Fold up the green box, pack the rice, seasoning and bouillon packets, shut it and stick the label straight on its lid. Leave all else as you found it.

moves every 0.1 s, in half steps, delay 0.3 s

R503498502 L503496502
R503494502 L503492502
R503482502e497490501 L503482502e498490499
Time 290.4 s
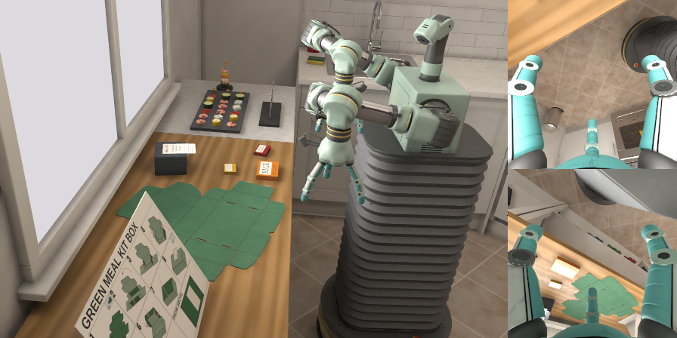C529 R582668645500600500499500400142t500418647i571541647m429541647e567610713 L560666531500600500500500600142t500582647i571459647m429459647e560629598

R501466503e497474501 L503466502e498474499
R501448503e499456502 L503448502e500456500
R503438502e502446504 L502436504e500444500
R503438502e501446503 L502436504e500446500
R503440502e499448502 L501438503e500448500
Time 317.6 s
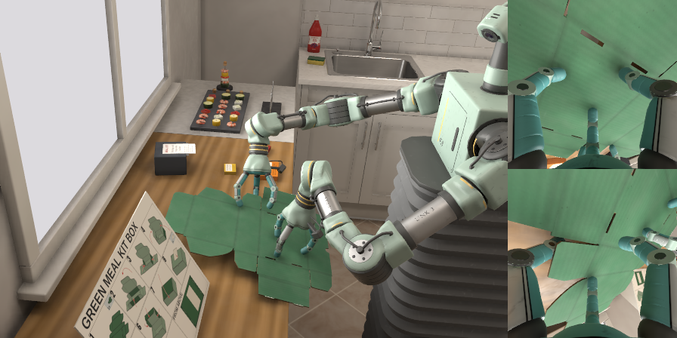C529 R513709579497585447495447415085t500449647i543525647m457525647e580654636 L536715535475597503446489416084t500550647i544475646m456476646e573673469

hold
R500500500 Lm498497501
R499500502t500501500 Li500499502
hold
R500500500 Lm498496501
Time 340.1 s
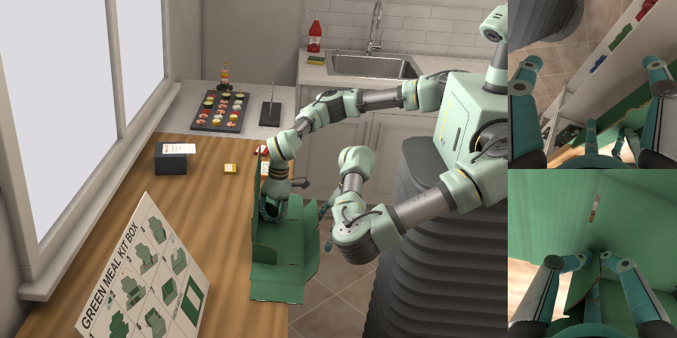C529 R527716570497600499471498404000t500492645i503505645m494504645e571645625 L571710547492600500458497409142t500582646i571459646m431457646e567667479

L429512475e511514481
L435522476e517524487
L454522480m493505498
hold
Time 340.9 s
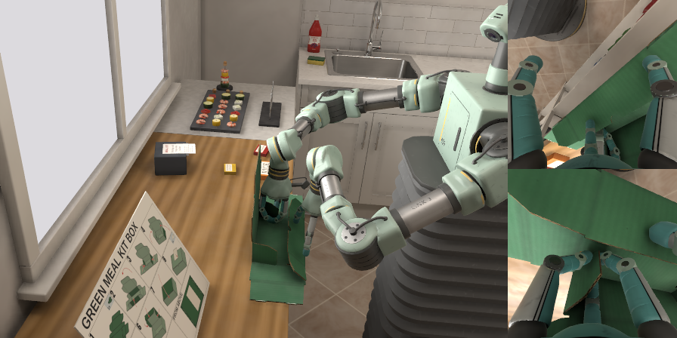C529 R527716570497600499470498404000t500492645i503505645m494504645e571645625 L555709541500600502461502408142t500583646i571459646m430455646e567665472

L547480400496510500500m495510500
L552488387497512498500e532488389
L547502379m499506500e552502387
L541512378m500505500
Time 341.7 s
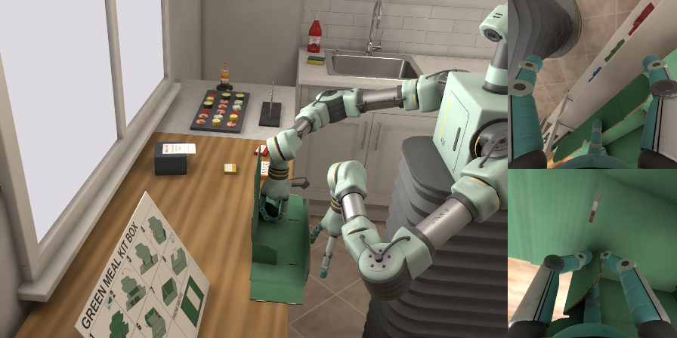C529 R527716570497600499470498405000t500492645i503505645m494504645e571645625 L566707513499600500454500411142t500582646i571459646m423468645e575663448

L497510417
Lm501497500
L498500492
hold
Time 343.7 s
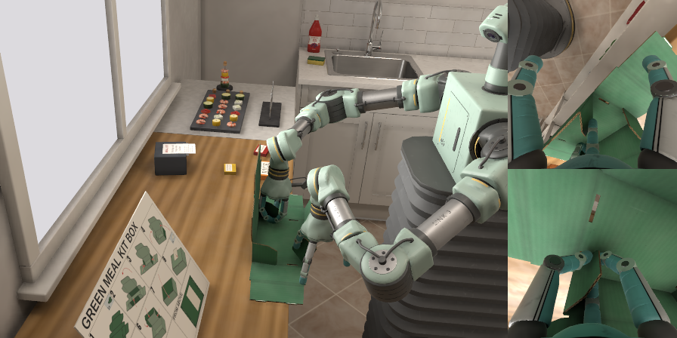C529 R527716570497600499470498404000t500492645i503505645m494504645e571645625 L554709511500600500452500412142t500582646i571459646m429460646e576662446

L503496499
L490462497m502499500
L480426491m503499501
L483414465504500500500
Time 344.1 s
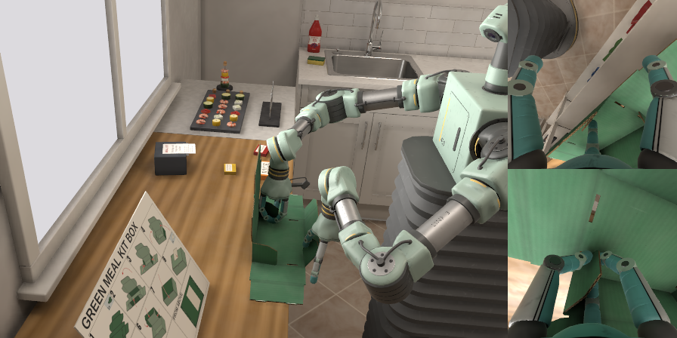C529 R527716570497600499470498404000t500492645i503505645m494504645e571645625 L560711514500600500452500412142t500582646i571459646m426458646e576665448

L493430436510500503500m502500501e524458428
L499464402517498503500m501501500
L497492382522496506500
L491512372526496506500
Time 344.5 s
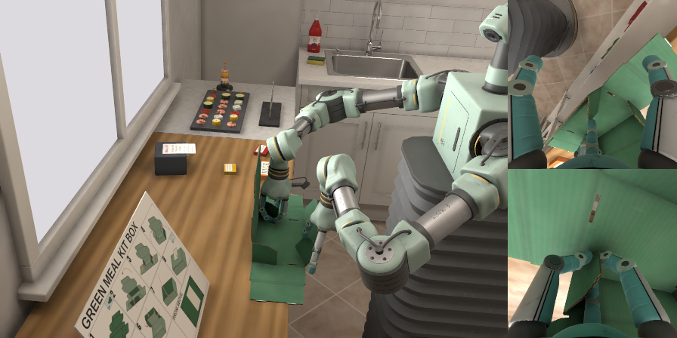C529 R527716570497600499471498404000t500492645i503505645m494504645e571645625 L558700511499600501452501412142t500582646i571459646m429457646e573656445

L484522373530496508500e642520395
L472530377533498508500e637520416
L460538382535498507500e622516437
L454544385535500507500e601514457
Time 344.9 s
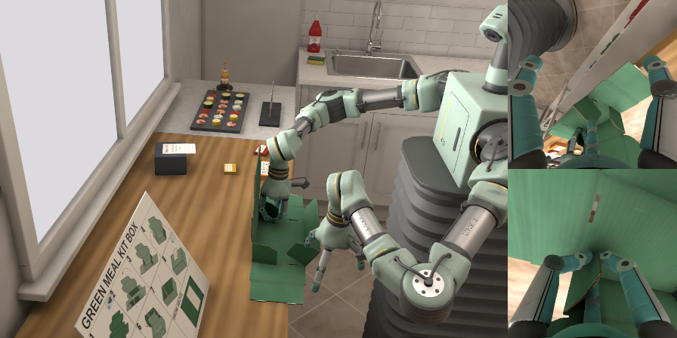C529 R527716570497600499470498404000t500492645i503505645m494504645e571645625 L557698491496599515454512412142t500582646i571459646m430459646e588657426

L452544391534500509500e578512474
L468532424524500507500
L483516462
hold
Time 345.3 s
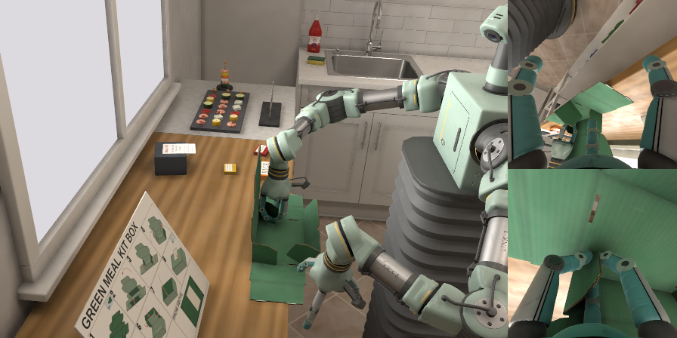C529 R527716570497600499470498404000t500492645i503505645m494504645e571645625 L550704471493593536454529416142t500582646i571459646m429459646e610660413

hold
hold
hold
hold
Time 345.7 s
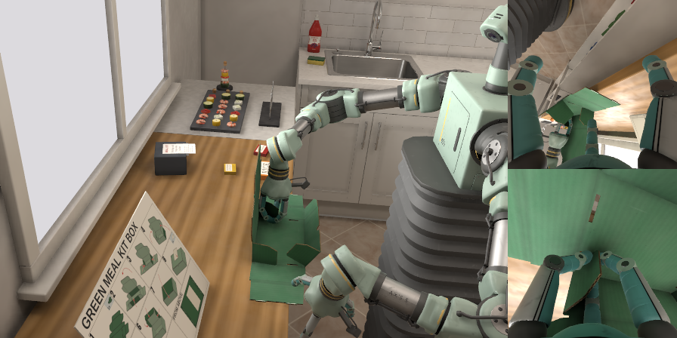C529 R527716570497600499470498404000t500492645i503505645m494504645e571645625 L547707464490590544454535418142t500582646i571459646m429459646e616661411

L500500504
hold
hold
hold
L498498503t500498499m502502500
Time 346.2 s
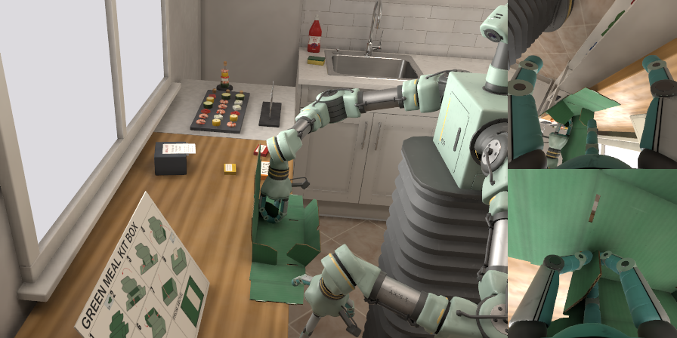C529 R527716570497600499470498404000t500492645i503505645m494504645e571645625 L547707464490590543454534418142t500582646i571459646m429459646e616661411

Lt500492502m503502500
Lt500477507m503502500
Lt500477506m504503500
Lt500477504m505503500
Lt500476502m505503500
Lt500476500m506503500
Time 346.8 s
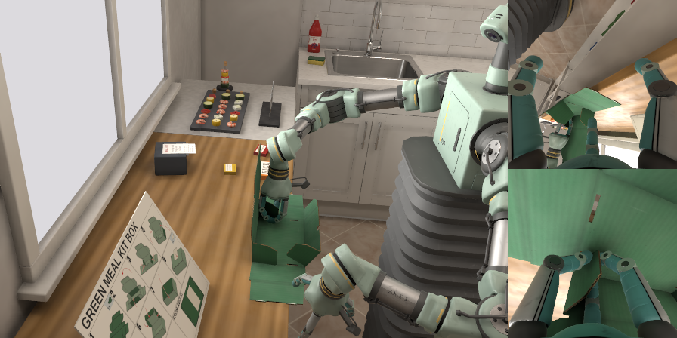C529 R527716570497600499470498404000t500492645i503505645m494504645e571645625 L547707464490590543454534418136t500568651i571459646m433461646e616661411

Lt500477499m506503500
Lt500483497m505503500
Lt500487497
Lt500491497
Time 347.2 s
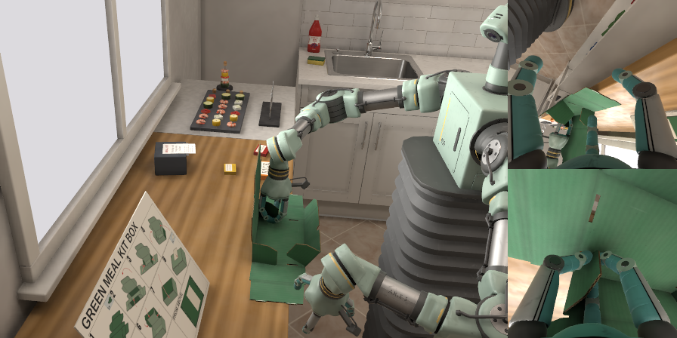C529 R527716570497600499470498404000t500492645i503505645m494504645e571645625 L547707464490590543454534418111t500538653i571459646m440465647e616661411

Lt500493496
Lt500495496
L499504502t500497498
L498532503
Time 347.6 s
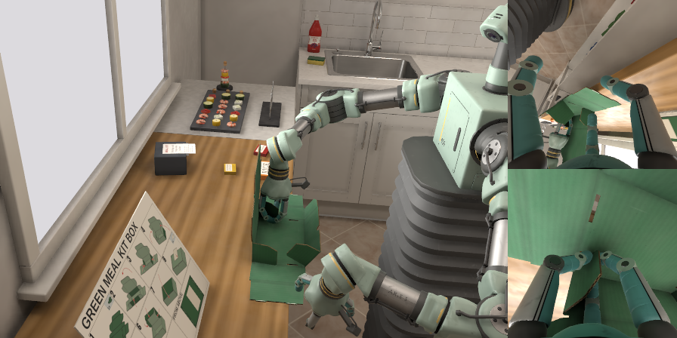C529 R527716570497600499470498404000t500492645i503505645m494504645e571645625 L547707464490590543454534418097t500522650i571459646m443467646e616661411

L498564503
L499588506
L497594505
L497594505e510556538
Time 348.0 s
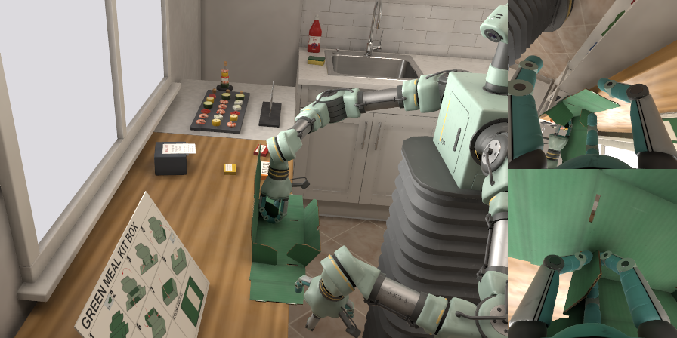C529 R527716570497600499471498404000t500492645i503505645m494504645e571645625 L547710464490590543454534418094t500518647i571459646m443467646e616662411

L499590506e509554540
L499564518e506544534
L502534532
L502502545
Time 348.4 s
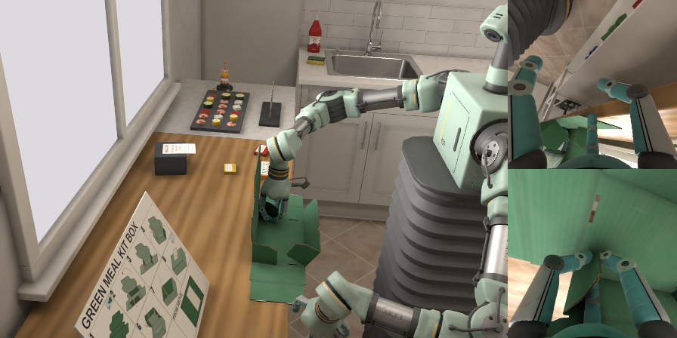C529 R527716570497600499470498404000t500492645i503505645m494504645e571645625 L547727465491590543454535418094t500518647i571459646m443467647e618670417

L502480548
L498446538
L494416526
L482402531m499498500
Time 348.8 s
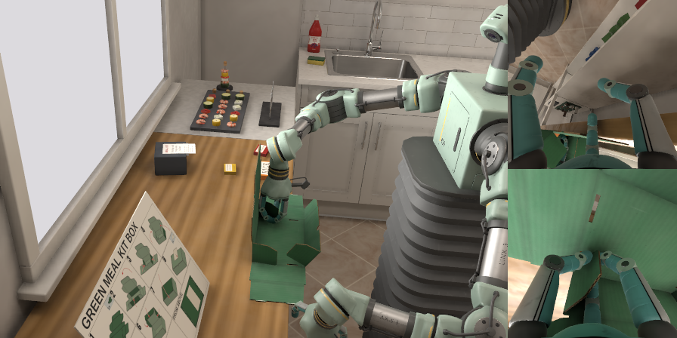C529 R527716570497600499470498404000t500492645i503505645m494504645e571645625 L547733470490590543454534418094t500518647i571459646m444468647e619676422

L468406544
L450424561m498497500e425486526
L440440567501498498500e423498541
L459464562508488502500m498498499
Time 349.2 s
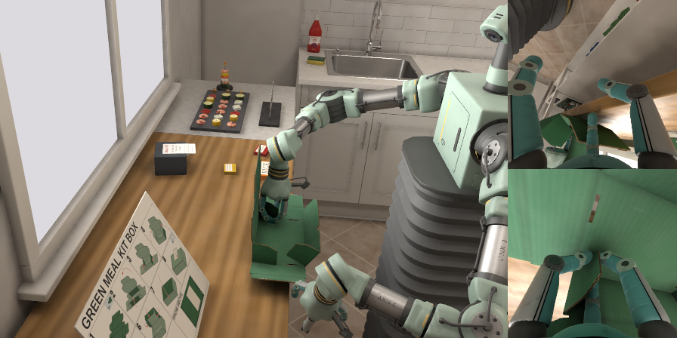C529 R527716570497600499470498404000t500492645i503505645m494504645e571645625 L546719475490590543454534418094t500518647i571459646m444468647e615672419

L490480550514474504500m499500499
L516494540519466507500m499501499
L523496536521462508500m499502499
L524496537522462510500
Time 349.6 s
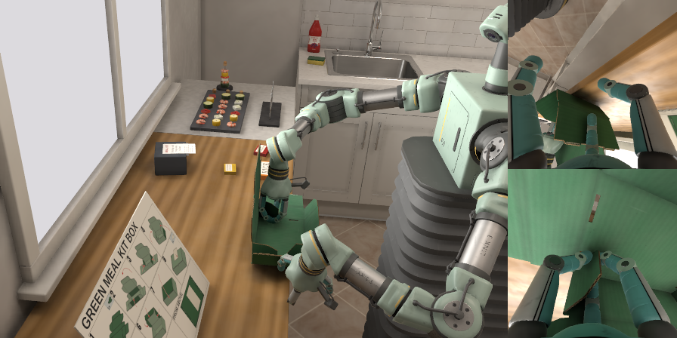C529 R527716570497600499471498404000t500492645i503505645m494504645e571645625 L538710486488589545457536417095t500518647i571459646m443466647e603670424

L522496541523460509500m501500500
L522496541523460509500m501497500
L522498541523462509500m502495501e567552528
L523498539520462509500m502493501
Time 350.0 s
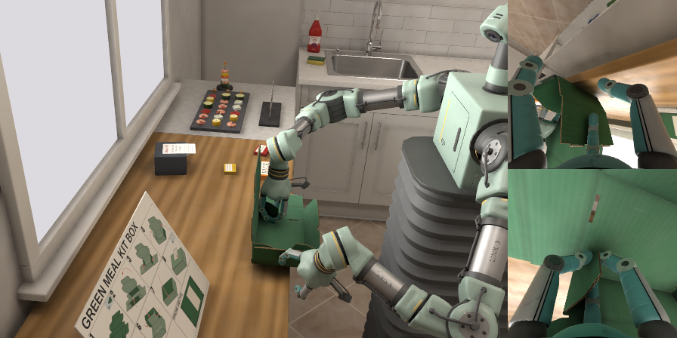C529 R527716570497600499470498404000t500492645i503505645m494504645e571645625 L542709492473582551474545415094t500518647i571459646m443470646e612675424

L522498541518462508500m502494501
L508494546507464511500m501495501
L489490554497468512500m500499500
L463486555492480509500m500502500
